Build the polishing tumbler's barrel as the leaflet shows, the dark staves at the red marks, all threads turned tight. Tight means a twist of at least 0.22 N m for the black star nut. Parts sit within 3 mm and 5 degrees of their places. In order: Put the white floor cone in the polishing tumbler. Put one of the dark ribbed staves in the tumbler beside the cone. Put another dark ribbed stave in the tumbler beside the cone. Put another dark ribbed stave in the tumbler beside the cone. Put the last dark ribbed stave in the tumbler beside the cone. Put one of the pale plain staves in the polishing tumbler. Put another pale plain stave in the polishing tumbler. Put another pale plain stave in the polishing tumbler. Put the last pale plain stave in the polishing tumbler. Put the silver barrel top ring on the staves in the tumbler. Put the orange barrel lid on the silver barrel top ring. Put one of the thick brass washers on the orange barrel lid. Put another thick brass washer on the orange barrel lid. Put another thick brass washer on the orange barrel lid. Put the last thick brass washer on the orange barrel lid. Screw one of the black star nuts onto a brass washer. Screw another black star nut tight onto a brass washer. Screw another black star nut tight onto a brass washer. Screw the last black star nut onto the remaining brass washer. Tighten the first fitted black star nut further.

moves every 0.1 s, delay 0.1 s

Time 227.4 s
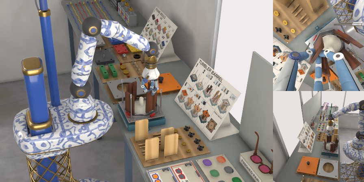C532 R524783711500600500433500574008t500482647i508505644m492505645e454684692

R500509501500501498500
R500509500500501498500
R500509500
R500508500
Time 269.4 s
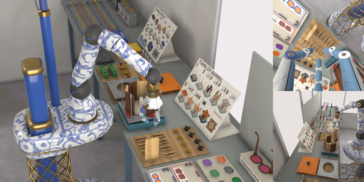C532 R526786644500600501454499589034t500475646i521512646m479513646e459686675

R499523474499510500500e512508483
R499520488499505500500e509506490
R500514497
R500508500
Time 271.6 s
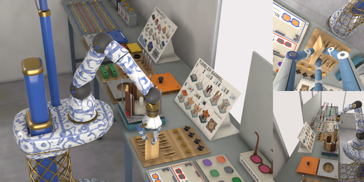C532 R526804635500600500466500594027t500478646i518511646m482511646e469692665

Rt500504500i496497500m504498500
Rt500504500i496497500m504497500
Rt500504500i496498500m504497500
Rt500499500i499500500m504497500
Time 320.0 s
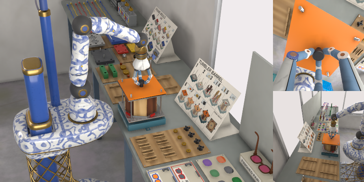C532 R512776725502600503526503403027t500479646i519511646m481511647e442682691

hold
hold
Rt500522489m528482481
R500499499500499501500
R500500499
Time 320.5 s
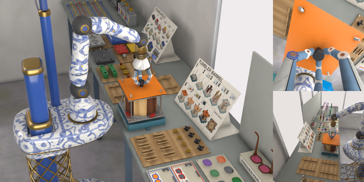C532 R512776725502600503525503403026t500479646i518511646m482511647e443682691

R500501500
R499501500
R499501500
R500500500
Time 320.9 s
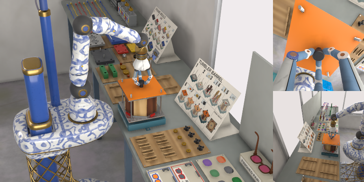C532 R512777725501600503526503403026t500479646i518511646m482511647e443682691

R500500500
hold
R500499500
Rt500516493i480489489m521485487
hold
Rt500515493i481490490m520486488
Rt500516493
Rt500512495i486492493m516489492
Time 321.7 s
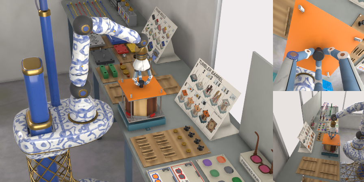C532 R512777725501600503526503403028t500478647i519511646m481511647e443682692

Rt500504499i495497498m506496498
Rt500499500i501500500m499500500
Rt500499500i501501500m499501500
Rt500499500i501501500m499501500
Rt500498499i502501499m498501499
Rt500494499i505503499m495503499
Rt500491499i508505500m492505499
Rt500493500m493504500
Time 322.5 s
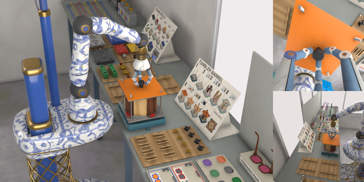C532 R512777725501600503526503403038t500473646i523513646m477514646e443682692

Ri504502501
Rm499501500
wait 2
R500494500t500504500i495498500m504497500
R500487500
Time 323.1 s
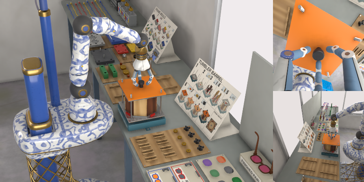C532 R512777725501600503526503403050t500467646i529516647m472517646e443682692

R501478499t500504500i495497500
R504472496t500504500i496498500m504498500
R512479490t500501500i498498499m502499499
R522492483t500508498i489494496m511494496
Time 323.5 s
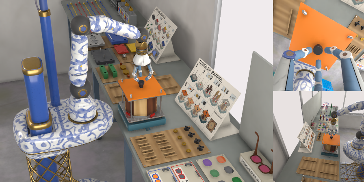C532 R512768724501600503526503403039t500472646i523514647m476514646e441682690

R532504474499500500500t500501500i498499500m501499500
R539513468t500506498i492495497m507496497
R543517465499500500500t500498501i505502502m497502502
R544519464498500500500
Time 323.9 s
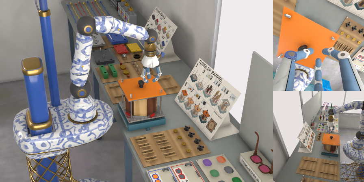C532 R526768714500600503526503403028t500477645i517510645m481511645e450683692

R543522465
R541526467499499499500t500499501i502502501m498501501
R538534469499499499500
R533541473
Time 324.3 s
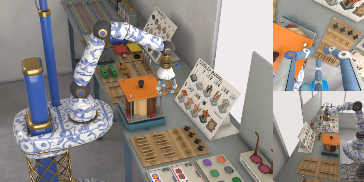C532 R545778699500600501527501404033t500475646i521512647m479512646e469689692

R526547479499500499500
R519553485
R512557491e529522494
R506557495
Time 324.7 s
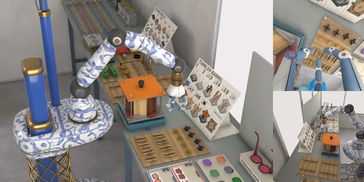C532 R557798690499600500527501404034t500475647i521513647m479512646e486698691

R502551498
R500541501
R499527501
R499516500
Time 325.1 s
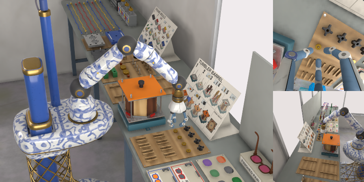C532 R559820689500600500527500404034t500475647i521513647m479512646e496707690

R499508500
hold
hold
hold
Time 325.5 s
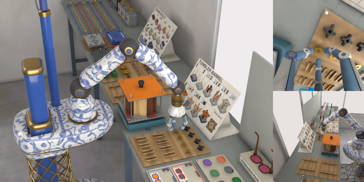C532 R559825689500600500527500404034t500475647i521513647m479512646e498709690

hold
R501505501
R501511501499500500500
R501512501
R500511500
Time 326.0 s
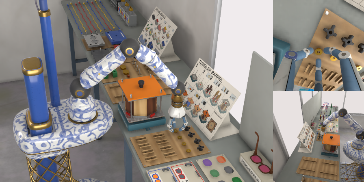C532 R559827689500600500527500404034t500475647i521513647m479512646e499710691

R500506500
hold
hold
R500500500t500505500i496497500m504498500
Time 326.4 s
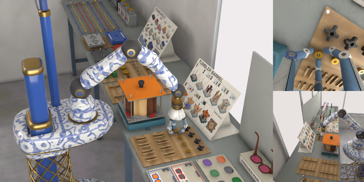C532 R559830689500600499527499404034t500475647i521513647m479512646e500712691

R500501500
Rt500505500i495497500m504498500
Rt500505500i495497500m504497500
Rt500505500i495497500m504497500
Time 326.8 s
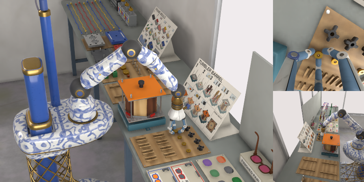C532 R559831689500600499527499404024t500480647i517510647m482510647e500712691

Rt500505500i495497500m504497500
Rt500502499i497498499m503499499
Rt500505497i493496496m507496496
Rt500508495i489494493m511494493
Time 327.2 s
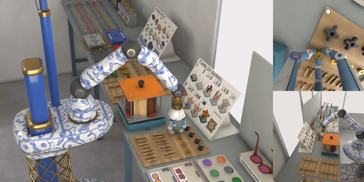C532 R559831689500600499527499404019t500483647i515508648m484509647e500712691

hold
hold
Rt500507497i490496495m510494495
hold
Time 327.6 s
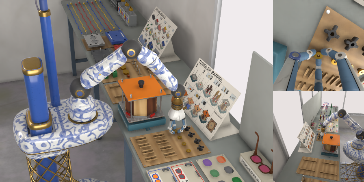C532 R559831689500600499527499404018t500484646i514507646m484509646e500712691

hold
R500497500
R500493500
R500487500
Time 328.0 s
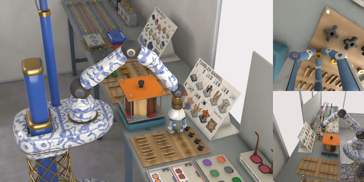C532 R559830689500600499527499404018t500484646i514508646m484509646e500712691

R500480500
R500468500
R500455500
R498446501
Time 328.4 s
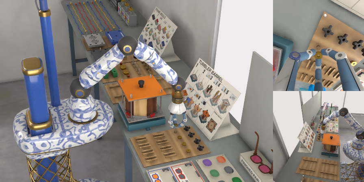C532 R559818689501600499527499404018t500484646i514508646m484509646e496707691

R496440502
R491439506
R483441511
R473449519
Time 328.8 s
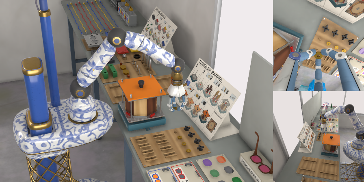C532 R556792691501600499527499404018t500484646i514508646m484509646e483697692

R464457525
R457467531
R452477534
R450485535
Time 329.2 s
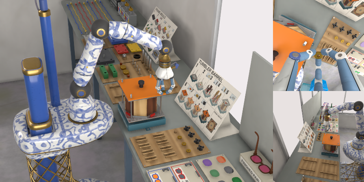C532 R539775702501600499527499404018t500484646i514508646m484509646e464687693

R449488535
R448489536i490498496
R448490537
R448490536
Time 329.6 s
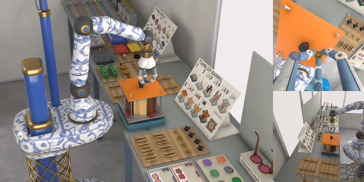C532 R516769717501600499527499404017t500484646i513508646m484509646e445682691

R448490536
R450493535
R454499532
R465513524
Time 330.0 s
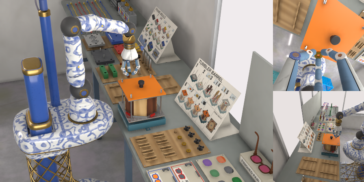C532 R493766732501600499527499404017t500484646i513508646m483509646e430682687

R478526515
R490525508
R497517503501500501500
R499509501
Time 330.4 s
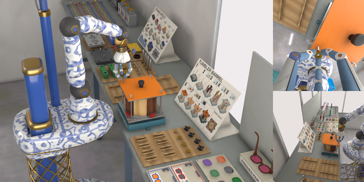C532 R485775737500600499527499404017t500484646i513508646m483509646e429682686

hold
hold
R500500500
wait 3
R502502500
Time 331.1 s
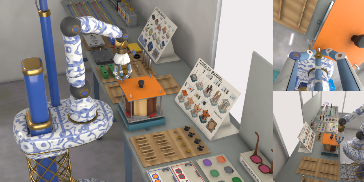C532 R485776737500600500527500404017t500484646i513508646m483509646e430682687

R503505501
R502507501
R500507501i492498496m512493494
R500507500
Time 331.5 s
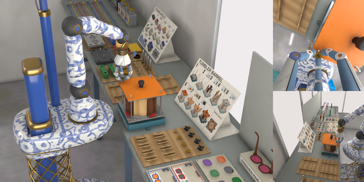C532 R485779738500600499527499404017t500484646i513508646m483509646e431682688

R500507500
R500505500t499506498i492498497
hold
hold
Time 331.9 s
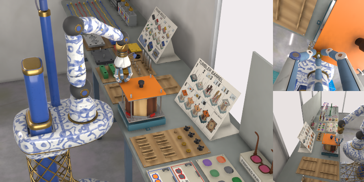C532 R485781738500600499527499404018t500484646i513508646m483509646e432682689

R500500500
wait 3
Rt500503498i496499498m506497497
Rt500499500i499500500m501500500
Ri501501500m499500500
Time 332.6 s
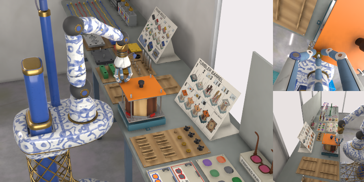C532 R485781738500600499527500404019t500484646i514508646m483510647e432682689

Rt500498500i502501500m499500500
Rt500498500i502501500m498501500
Rt500497500i502502500
Rt500494500i505503500m496503500
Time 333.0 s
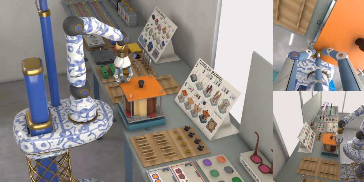C532 R485781738500600500527500404023t500481646i516509646m481510647e432682689

Rt500494500i505503500m497502500
Rm498501500
Ri503501500
hold
hold
